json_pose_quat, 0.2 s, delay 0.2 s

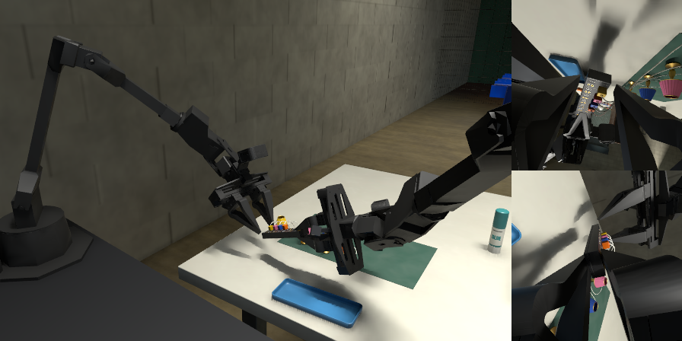R 362 14 94, 12 90 -41, 9 40 91, 11. L 371 114 73, -8 -76 -64, 100 -9 -2, 36. Camera -212 -357 459, 72 61 -33, 64 -77 0
{"right": {"position": [0.362, 0.014, 0.094], "rotation": [0.028, 0.070, 0.837, 0.542], "gripper": 0.011}, "left": {"position": [0.371, 0.114, 0.073], "rotation": [0.277, 0.665, 0.617, -0.318], "gripper": 0.036}}

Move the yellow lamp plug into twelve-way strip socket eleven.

{"right": {"rotation": [0.029, 0.069, 0.837, 0.542], "gripper": 0.006}, "left": {"position": [0.372, 0.123, 0.092], "rotation": [0.268, 0.575, 0.707, -0.311]}}
